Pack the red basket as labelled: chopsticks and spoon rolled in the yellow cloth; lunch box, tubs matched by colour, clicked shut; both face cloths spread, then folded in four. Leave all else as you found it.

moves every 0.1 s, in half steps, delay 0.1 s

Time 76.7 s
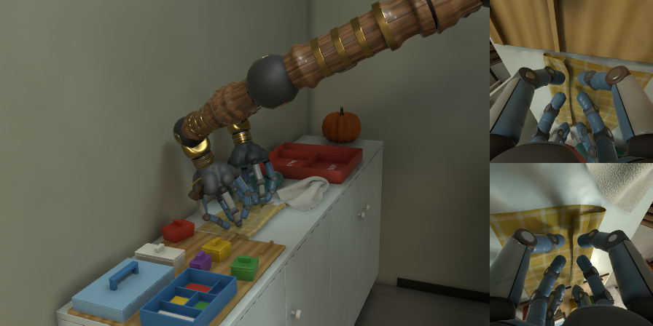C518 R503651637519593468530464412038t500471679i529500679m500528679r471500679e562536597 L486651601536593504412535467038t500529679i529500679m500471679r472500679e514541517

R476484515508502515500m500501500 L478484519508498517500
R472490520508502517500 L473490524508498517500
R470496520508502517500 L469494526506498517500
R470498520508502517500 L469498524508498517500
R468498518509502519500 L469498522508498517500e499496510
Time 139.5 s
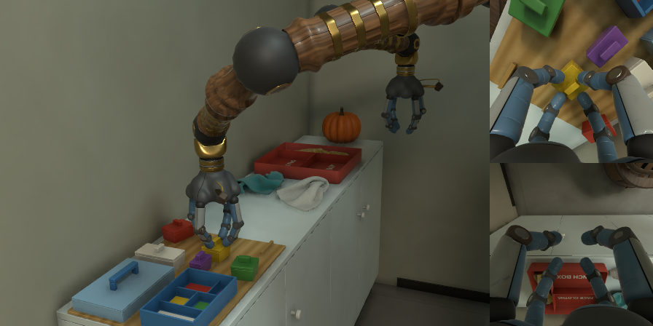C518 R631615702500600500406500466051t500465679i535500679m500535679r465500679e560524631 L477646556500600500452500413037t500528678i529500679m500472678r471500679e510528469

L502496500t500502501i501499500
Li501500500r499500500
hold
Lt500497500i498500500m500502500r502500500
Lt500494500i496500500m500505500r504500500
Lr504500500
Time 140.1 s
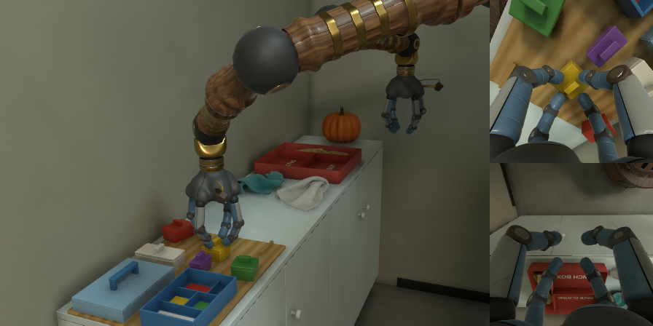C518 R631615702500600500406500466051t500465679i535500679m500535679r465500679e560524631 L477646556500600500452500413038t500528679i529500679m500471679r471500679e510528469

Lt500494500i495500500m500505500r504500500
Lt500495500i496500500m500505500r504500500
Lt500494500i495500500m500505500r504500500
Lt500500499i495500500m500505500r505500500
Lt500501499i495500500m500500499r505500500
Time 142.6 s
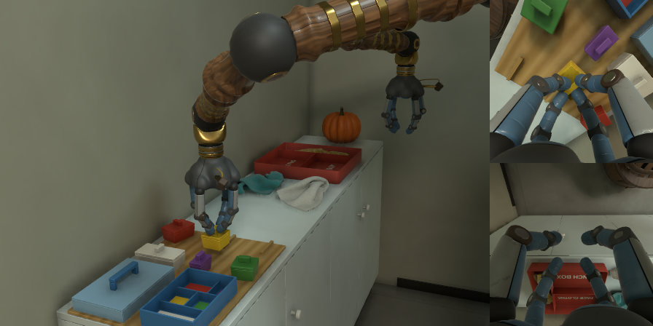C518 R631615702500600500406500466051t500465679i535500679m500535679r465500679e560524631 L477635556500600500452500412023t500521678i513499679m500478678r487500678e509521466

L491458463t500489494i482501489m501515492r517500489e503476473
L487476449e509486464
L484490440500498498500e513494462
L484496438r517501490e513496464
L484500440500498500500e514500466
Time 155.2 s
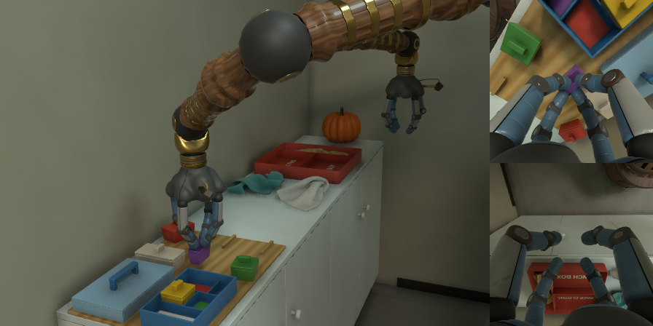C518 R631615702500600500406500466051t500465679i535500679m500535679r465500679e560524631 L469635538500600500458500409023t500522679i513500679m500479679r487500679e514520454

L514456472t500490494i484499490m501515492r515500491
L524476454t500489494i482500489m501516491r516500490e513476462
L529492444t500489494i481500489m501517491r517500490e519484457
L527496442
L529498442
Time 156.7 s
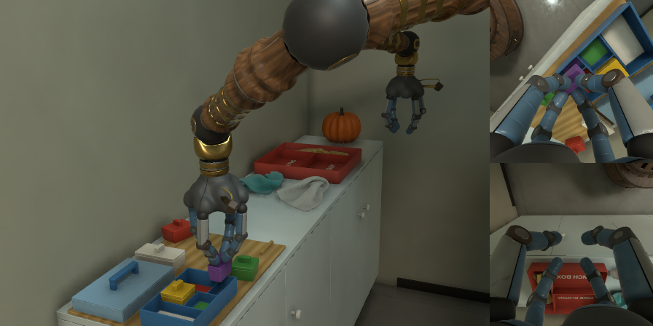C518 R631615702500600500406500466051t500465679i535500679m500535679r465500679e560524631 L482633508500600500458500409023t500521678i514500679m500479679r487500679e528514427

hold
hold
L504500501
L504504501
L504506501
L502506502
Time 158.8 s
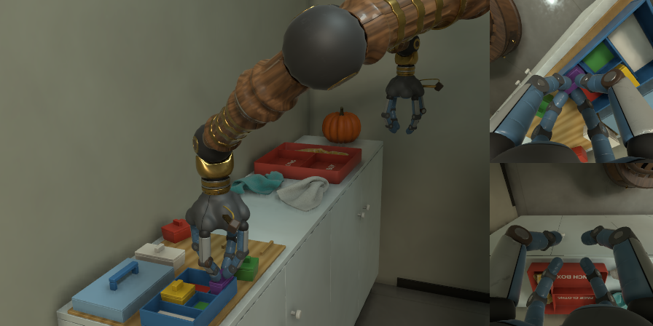C518 R631615702500600500406500466051t500465679i535500679m500535679r465500679e560524631 L483643508500600500458500409023t500521678i514500679m500479679r487500679e528521429

L502508502
L502506502
L502504500
L502502500
hold
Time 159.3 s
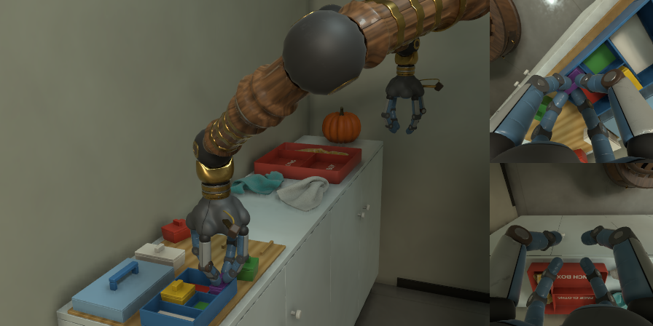C518 R631615702500600500406500466051t500465679i535500679m500535679r465500679e560524631 L483645508500600500458500409023t500521678i513500679m500479679r487500679e528522430

Lt501491495i484499491m501514493r513500492
Lt501490495i483499490m501515492r515500491
Lt501488494i481499489m501517491r517500490
Lt501489494
Lt500494497i490500495m500509496r509500495
Lt500501500i501500500m500500501r500501500
L504496501m500499500r499500500e493496507
Lt500501500i502500500m500498500r498500500
L502496502t500502499i502500499m500498499r498500499
L502494500t500503499i502500499m500497499r498500499
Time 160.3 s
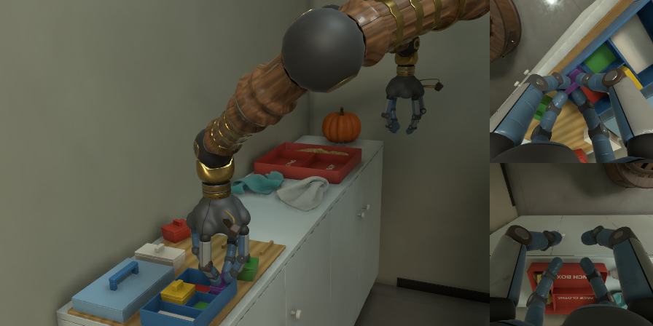C518 R631615702500600500406500466051t500465679i535500679m500535679r465500679e560524631 L483645508500600500458500409027t500524678i516500679m500477679r485500679e528521430

L502494500t500509500i512500500m500492500r488500500
Li514500501r485500501
Lt500504501
Lm500498500
Lt500499500
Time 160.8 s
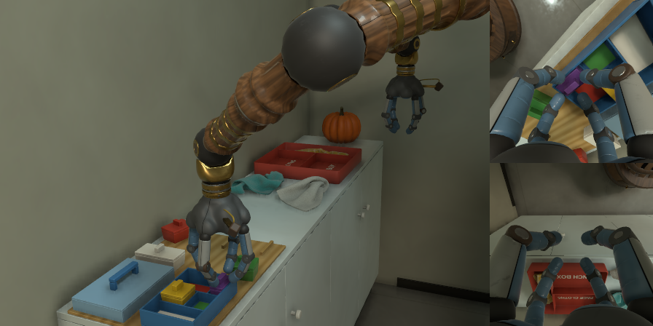C518 R631615702500600500406500466051t500465679i535500679m500535679r465500679e560524631 L483644508500600500458500409043t500532679i529500679m500469679r470500679e528521430

L502490502t500499500
L502480502
L505472505
L510466513500498500500
L518470526500494500500
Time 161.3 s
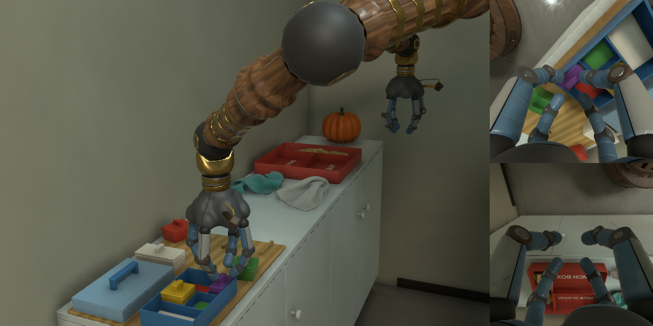C518 R631615702500600500406500466051t500465679i535500679m500535679r465500679e560524631 L483639509500600500458500409042t500531679i530500679m500469679r469500679e528518429

L524482541500492500500
L527494551500492500500e480506529
L527498551500492500500
L529498553500490500500
L529498551500490500500
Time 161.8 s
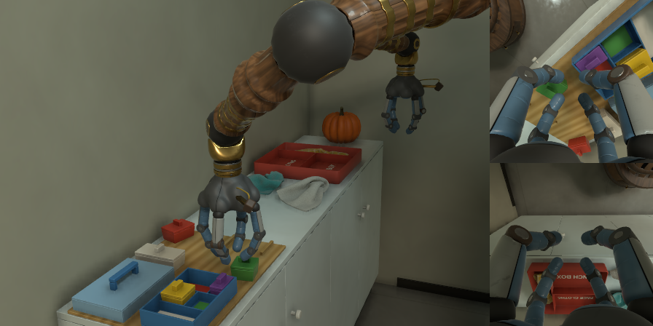C518 R631615702500600500406500466051t500465679i535500679m500535679r465500679e560524631 L490637522500600500466500406042t500531679i530500679m500469679r469500679e524520434

L527502549500490500500
L526512547500492500500
L521522538500494500500
L513532519
L505532505e498520514
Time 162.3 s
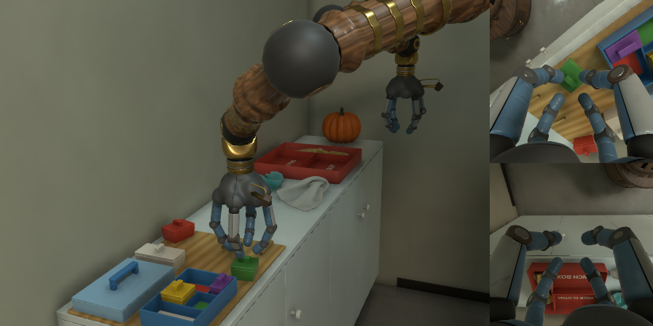C518 R631615702500600500406500466051t500465679i535500679m500535679r465500679e560524630 L495642532500600499473499404042t500531679i530500679m500469679r469500679e522527441

L502524500e498514512
L502514500e499508506
hold
hold
hold
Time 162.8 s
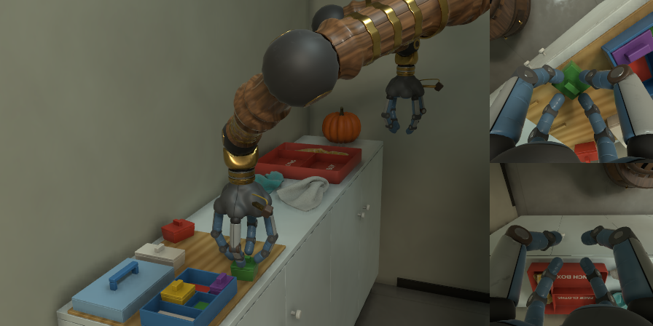C518 R631615702500600500406500466051t500465679i535500679m500535679r465500679e560524631 L495646532500600500472500404042t500531679i530500679m500469679r469500679e522529442

Lt500495500i494500500m500505500r506500500
hold
L502498500t500495500i494500499m500505500r506500499
Lt500495500i494500499m500505500r506500499
Lt500495500i494500500m500505500r506500500
Lt500495500m500505500
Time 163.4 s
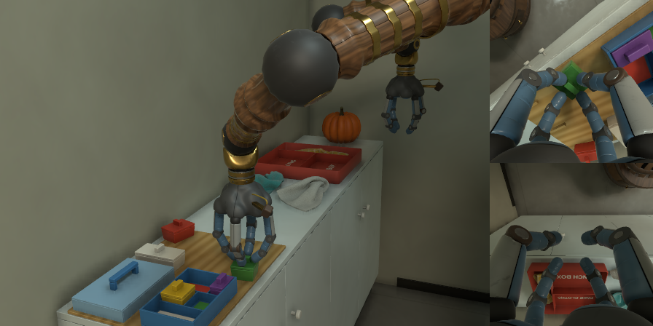C518 R631615702500600500406500466051t500465679i535500679m500535679r465500679e560524631 L495646532500600500472500404028t500523679i523500679m500476679r476500679e522528442

Lt500495500i500499500m500505500r499500500
Lt500495500m500505500r499500499
Lt500495500m500506500
Lt500495500i500500499m500506500
Lt500495500m500506500
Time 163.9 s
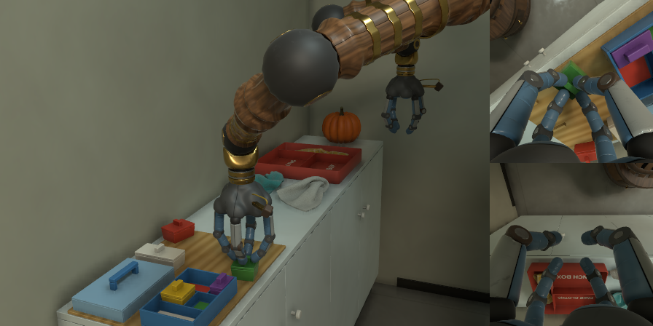C518 R631615702500600500406500466051t500465679i535500679m500535679r465500679e560524631 L495646532500600500472500404013t500516679i522500679m500483679r476500679e522528442

Lt500495500m500506500
Lt500497498i496500498m500505497r505500498
Lt500493495i489500495m500511493r511500495
Lt500488492i483500491m500518488r517500491
Lt500488492i483500491m500519488r517500491
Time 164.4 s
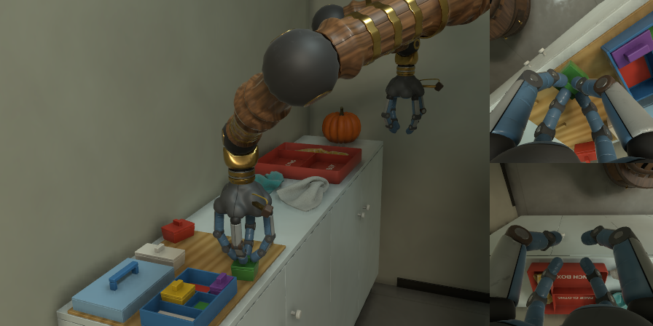C518 R631615702500600500406500466051t500465679i535500679m500535679r465500679e560524631 L495646532500600500472500404007t500513679i521500678m500486679r478500679e522529442

hold
hold
Lm500518489
hold
hold
L502486500
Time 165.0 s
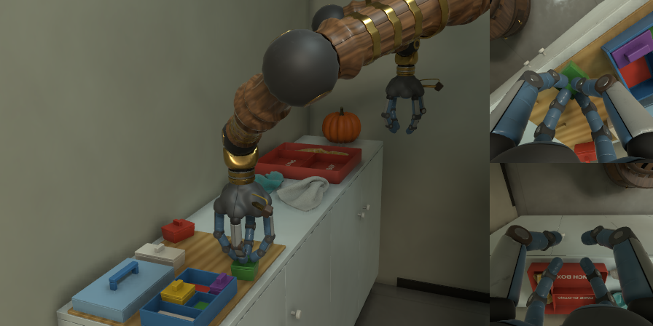C518 R631615702500600500406500466051t500465679i535500679m500535679r465500679e560524631 L495646532500600500472500404006t500513678i520500678m500487679r478500678e522529442

L502472500
L502458500
L502450502
L500442500500496500500
L497442494500492500500e498468488
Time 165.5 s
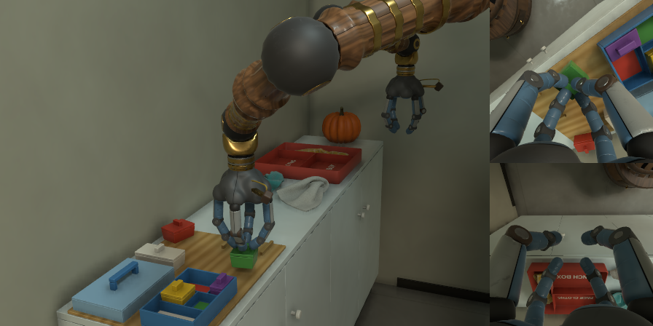C518 R631615702500600500406500466051t500465679i535500679m500535679r465500679e560524631 L495635532499600500474500404006t500513678i520500678m500487679r478500678e522523440

L492456485500482500500e504476483
L488476473500470498500e510494483
L486488470500466498500e514502480
L484496470500466500500e514506482
L484498470500466500500e514506482
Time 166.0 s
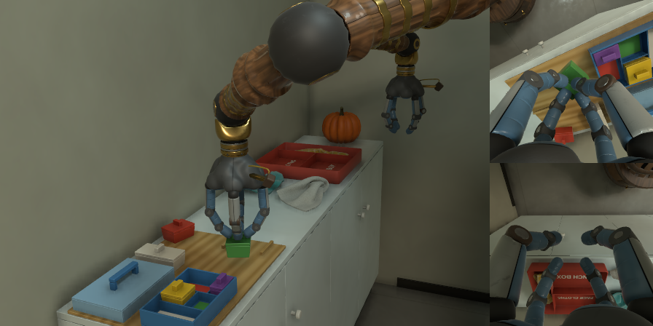C518 R631615702500600500406500466051t500465679i535500679m500535679r465500679e560524631 L491629525500600500499500400006t500513678i520500678m500487679r478500678e525520434

L484498470500466500500
L484498470500468502500
L486498472500468502500
L486498472500466500500
L484498470500466500500
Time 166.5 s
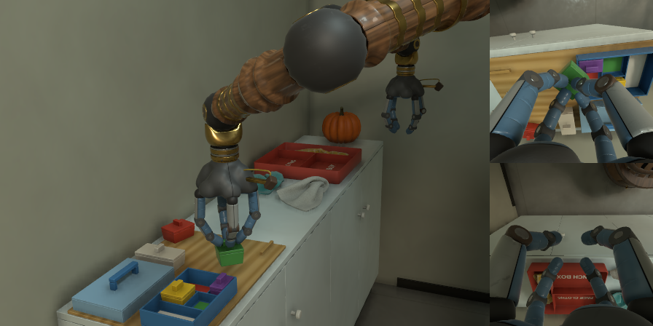C518 R631615702500600500406500466051t500465679i535500679m500535679r465500679e560524631 L486629517500600500531500405006t500513678i520500678m500487679r478500678e530522428

L484498470498466500500
L486496470498466500500e509504491
L484496472500468500500e509504491
L484496472500468502500e511506491
L486498470500466502500e511506491
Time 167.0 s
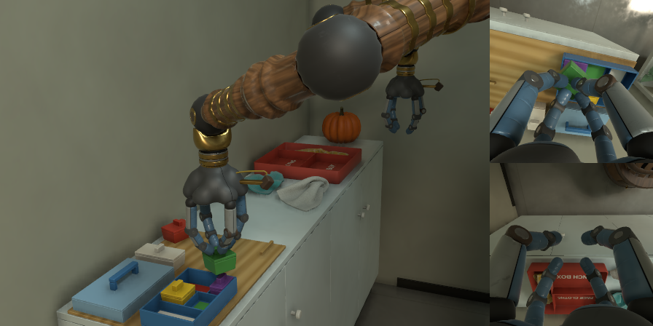C518 R631615702500600500406500466051t500465679i535500679m500535679r465500679e560524631 L481629508500600500559500419006t500513678i520500678m500487679r478500678e533524424

L486498470500466500500
L484498472500466500500
L484498472500466500500t500489494m500519488
L486498470500468500500
L486498470498468500500
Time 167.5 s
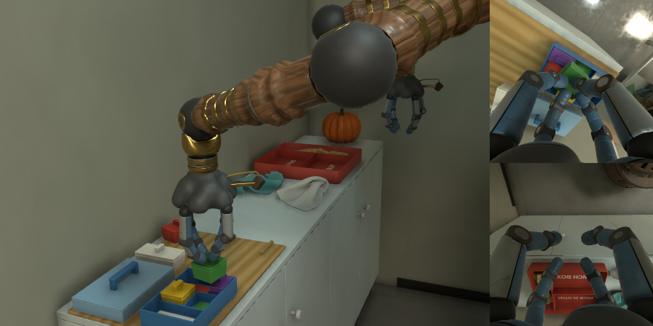C518 R631615702500600500406500466051t500465679i535500679m500535679r465500679e560524631 L476629500500600500582500442006t500513678i520500678m500487679r478500678e537526421

L487502476498470502500
L489508481500476502500
L494512489500486500500
L501514496e495506507
L502510502
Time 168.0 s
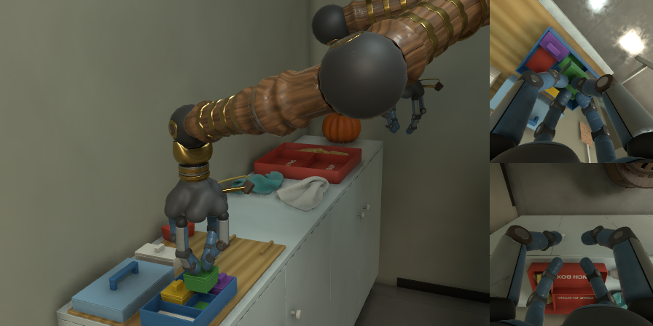C518 R631615702500600500406500466051t500465679i535500679m500535679r465500679e560524631 L474632495500600500591500458006t500513678i520500678m500487679r478500678e539529420

L502502502
hold
hold
hold
L502500500
L504502499
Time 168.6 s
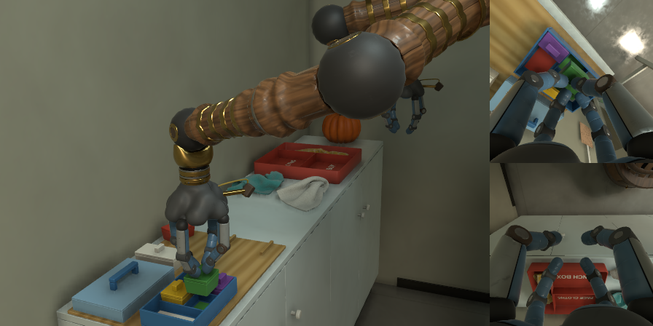C518 R631615702500600500406500466051t500465679i535500679m500535679r465500679e560524631 L474633495500600500591500458006t500513678i520500678m500487679r478500678e539529420

L504506501
L504506501
L504508501
L502508500
L502508500
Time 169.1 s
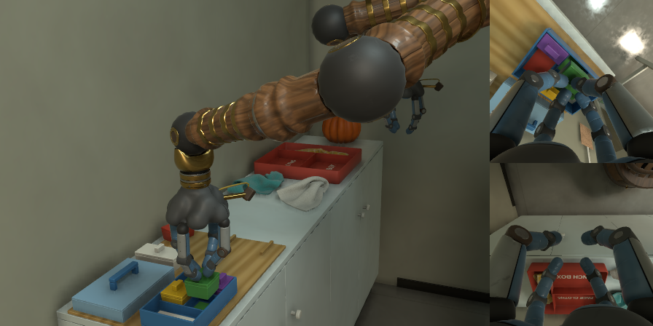C518 R631615702500600500406500466051t500465679i535500679m500535679r465500679e560524631 L474635495500600500591500458006t500513678i520500678m500487679r478500678e539531421

L502508502
L504508501
L504508501
L502508500
L502508500
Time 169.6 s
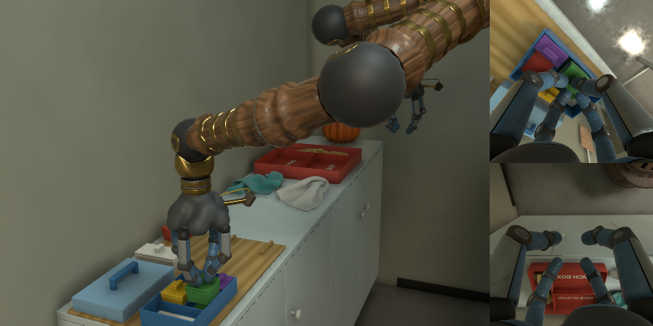C518 R631615702500600500406500466051t500465679i535500679m500535679r465500679e560524631 L474638495500600500591500458006t500513678i520500678m500487679r478500678e539533422

L502508502
L502508502i485500492r516501492
L502508500
L502508500
L504510501
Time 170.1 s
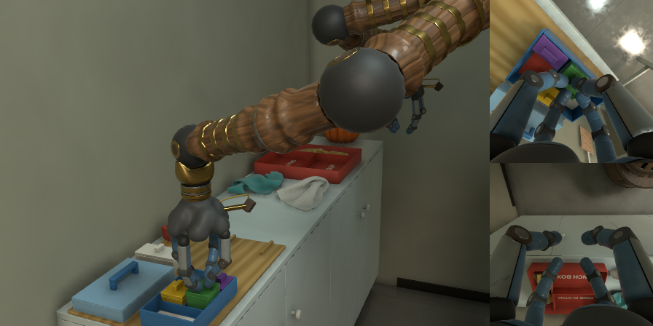C518 R631615702500600500406500466051t500465679i535500679m500535679r465500679e560524631 L474641495500600500591500458006t500513678i520500678m500487679r478501678e539534422

L504510501
L502508502e495502507
L502506500e495500507
L502506500e497504506
L502504502e497506506
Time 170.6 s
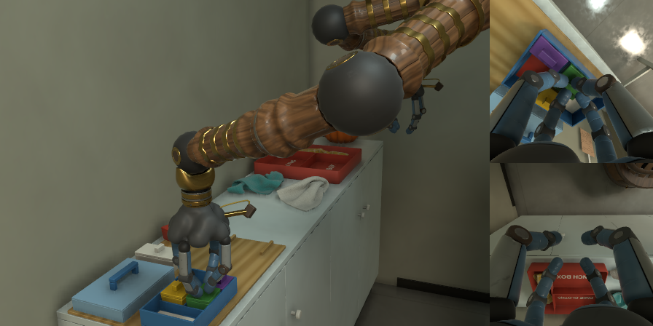C518 R631615702500600500406500466051t500465679i535500679m500535679r465500679e560524631 L474644495500600500591500458006t500513678i520500678m500487679r478501678e539535423

L502502502e495504507
hold
L502498502
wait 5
L502496500t500489494i486500493m500517489r514500493
L502494500t500495497i494500497m500508495r506500497
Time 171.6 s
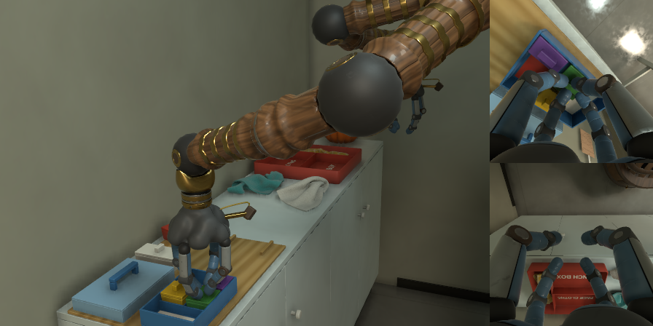C518 R631615702500600500406500466051t500465679i535500679m500535679r465500679e560524631 L474645495500600500591500458006t500513678i520500678m500487679r478501678e539535423

Lt500501500i501500500m500499500r499500500
L504494501t500501500
L504492501500498500500t500502500i501500500m500499500r499500500
L502492500i502500500m500498500r498500500
Lt500504499i504500499m500496499r496500499
